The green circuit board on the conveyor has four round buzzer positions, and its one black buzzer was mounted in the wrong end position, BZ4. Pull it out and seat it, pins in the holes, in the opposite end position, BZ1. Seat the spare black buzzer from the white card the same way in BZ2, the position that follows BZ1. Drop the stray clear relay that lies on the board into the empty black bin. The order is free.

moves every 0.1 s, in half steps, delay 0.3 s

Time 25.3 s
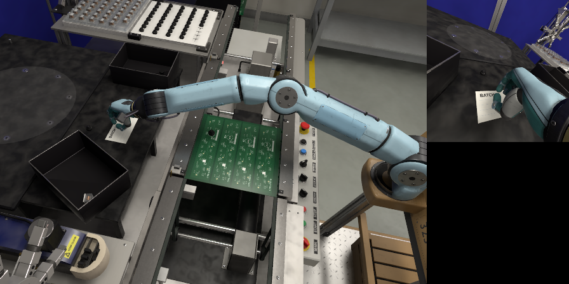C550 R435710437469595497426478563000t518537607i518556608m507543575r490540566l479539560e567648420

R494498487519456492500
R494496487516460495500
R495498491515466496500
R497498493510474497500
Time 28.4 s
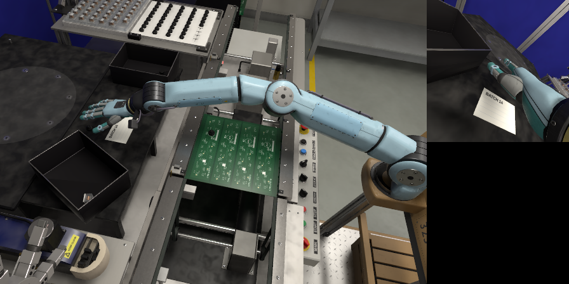C550 R433710433477597504405477519047t570587587i534646593m505653603r477644598l452620586e566657425

R494506489494500505500i500500499m500502497r500498503l501498503
R489510483489502506500t499501500i500500499m500502497r500497504l501498503
R486514480486502509500t497502499i500501498m500502497r500497503l501498503
R486512480485502507500i500501499m500501499r500497504l501497503
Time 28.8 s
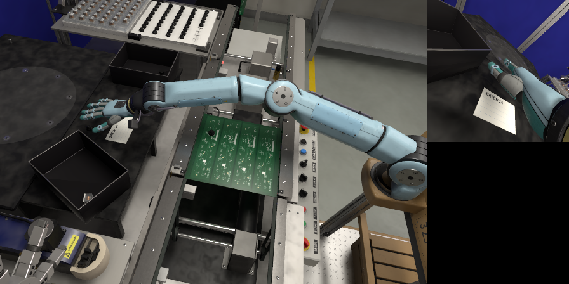C550 R433710433477597504405477519046t569588587i534645595m506654602r477647594l451623583e566657425

R487510484489502506500t497502499
R490506488493502503500t496503499r501497503l500498502
R495504491t495503499l501497504
R499500496498500501500l501496504
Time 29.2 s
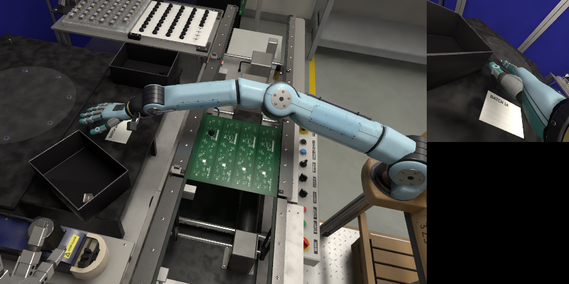C550 R430712430474597498406475521043t566590586i534642598m506653603r477643599l452620587e566660424

Rt506496502i500499501m500499501r499504496l499503497
Rt507495502r499504496
Ri500499501m500499501
hold
